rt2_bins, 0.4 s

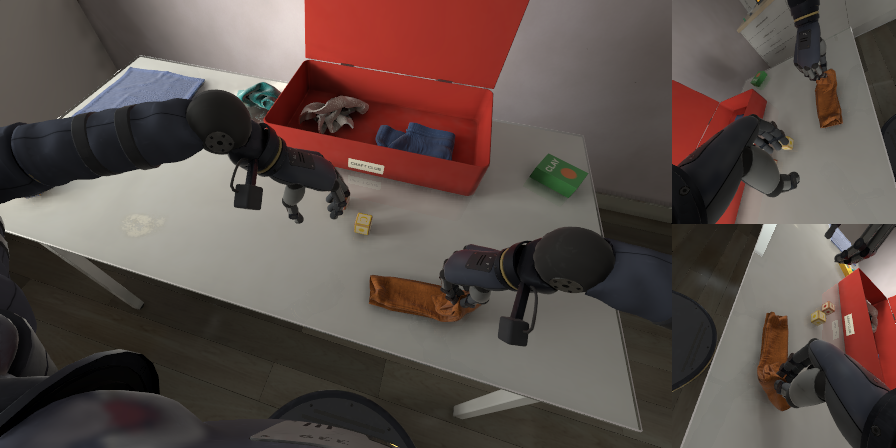R 379 -138 70, -2 -23 -97, 40 89 -22, 0, tips 16 42 123, 20 57 126, 4 54 124, -13 50 122, -27 52 109. L 427 135 161, 0 1 -100, -48 88 0, 44, tips 15 -17 124, 21 -77 125, 4 -76 125, -13 -77 121, -28 -79 109. Base. Head 15 55. Camera 120 19 600, 55 15 -82, 26 -97 0

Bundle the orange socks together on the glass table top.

0 129 135 130 115 133 141 255 127 129 128 128 127 127 128 128 128 128 127 128 128 128 128 128 128 128 128 128 128 138 128 128 128 128 128 128 128 128 128 128 128 128 128 128 128 128 128 128 128 128
